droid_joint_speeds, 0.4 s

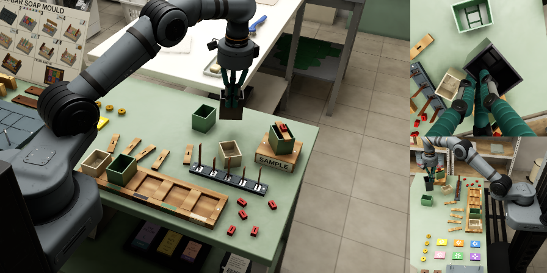R joints -11 38 55 49 -27 91 13, 654 -189 140, 0 0 -100, 92 40 0, 8. Torso joints 792. Base. Camera -326 -527 847, 71 31 -63, 42 -91 3

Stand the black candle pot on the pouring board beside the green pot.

[-0.71, 0.96, -0.47, 0.85, 0.18, -0.51, -0.72, 1.00, 0.002, 0.000, 0.000, 0.000]
